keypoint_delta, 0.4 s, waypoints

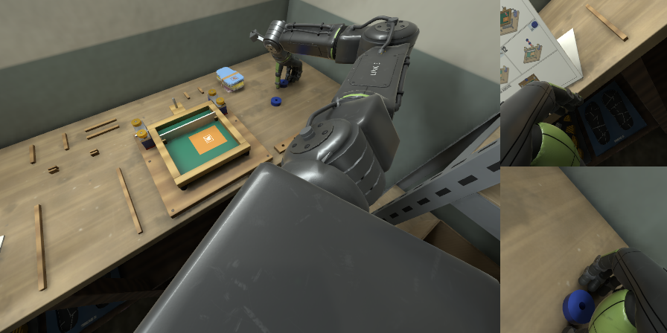R 135 445 698, 0 100 0, 65 0 76, 54, tips 15 13 125, 21 81 125, 4 82 125, -12 82 122, -28 84 109. L -454 411 -202, 1 100 0, 54 0 -84, 96, tips 15 12 123, 21 -106 124, 4 -106 125, -13 -107 122, -28 -104 102. Base. Head -57 57. Camera 1260, 0 84 54, 100 0 0

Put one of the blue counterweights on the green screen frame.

R500500500510500512489500488t500513499i500491500m500493500r500489499l500489500 L500500499 B500500500 E500495
